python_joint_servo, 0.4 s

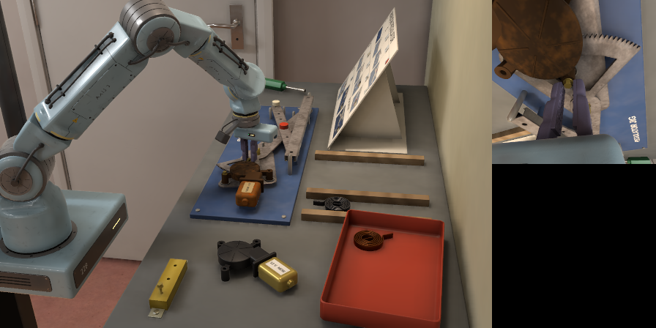R joints -16 43 33 99 -45 56 -27, 474 330 52, 0 0 -100, -97 24 0, 12. Torso joints 572. Base. Camera 768 -1007 727, -19 87 -46, 98 20 -4
arm.servo_j([-0.286, 0.743, 0.582, 1.728, -0.786, 0.970, -0.471])
arm.gripper.move(0.012)
torso.move(0.572)
base.move(0.000, 0.000, 0.000)

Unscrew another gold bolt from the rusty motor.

arm.servo_j([-0.359, 0.722, 0.461, 1.709, -0.668, 0.943, 0.093])
